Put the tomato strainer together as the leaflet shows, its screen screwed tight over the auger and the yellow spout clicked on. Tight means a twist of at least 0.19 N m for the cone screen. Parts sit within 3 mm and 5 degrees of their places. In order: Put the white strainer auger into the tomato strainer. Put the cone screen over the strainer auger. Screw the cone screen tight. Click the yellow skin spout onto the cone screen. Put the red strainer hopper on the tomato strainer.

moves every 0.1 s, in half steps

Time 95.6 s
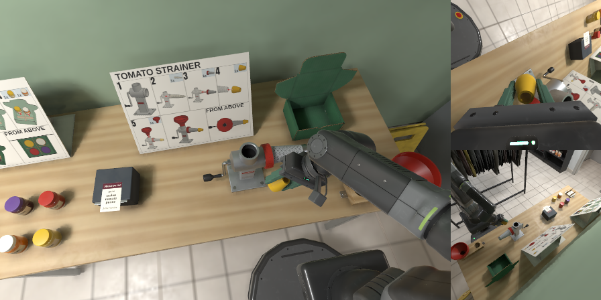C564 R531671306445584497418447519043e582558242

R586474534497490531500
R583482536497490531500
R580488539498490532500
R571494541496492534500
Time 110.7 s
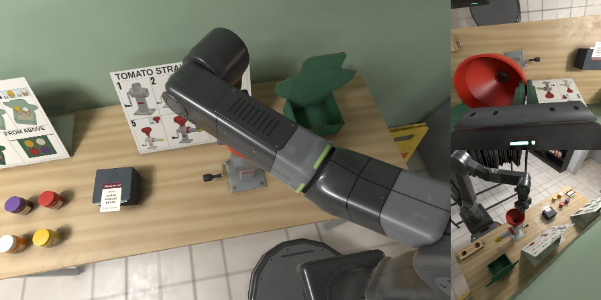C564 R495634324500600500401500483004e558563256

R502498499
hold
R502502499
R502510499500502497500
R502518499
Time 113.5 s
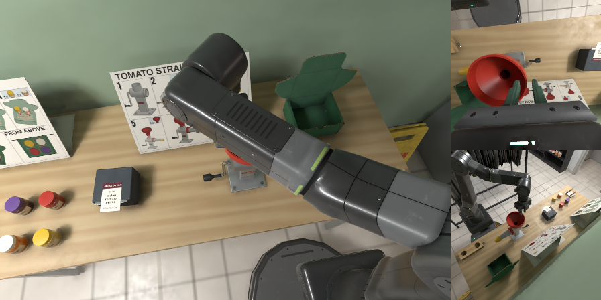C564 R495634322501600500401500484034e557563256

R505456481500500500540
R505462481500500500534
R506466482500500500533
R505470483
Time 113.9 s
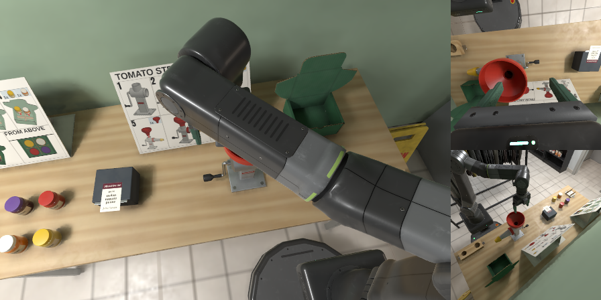C564 R495626318501600500401501484107e560562253

R505476483500500500504
R504484489
R503492495
hold
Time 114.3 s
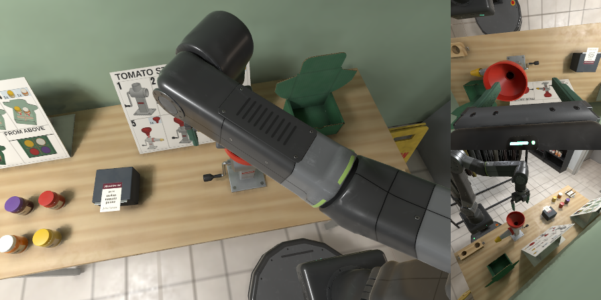C564 R496622316501600500401501484110e562561251

R503498500
hold
hold
hold
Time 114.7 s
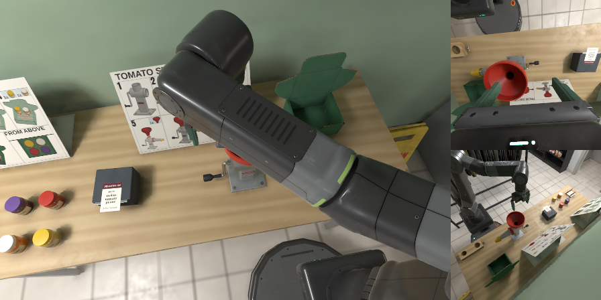C564 R496622316501600500401501484110e562561251

hold
hold
hold
hold
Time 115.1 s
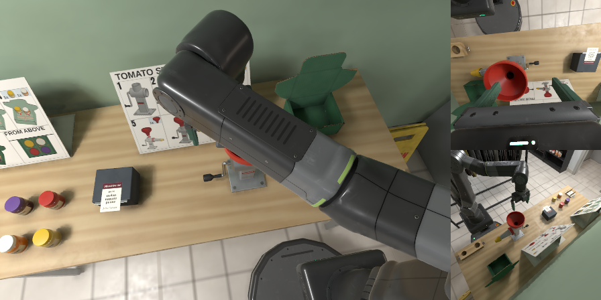C564 R496622316501600500401501484110e561561251

done
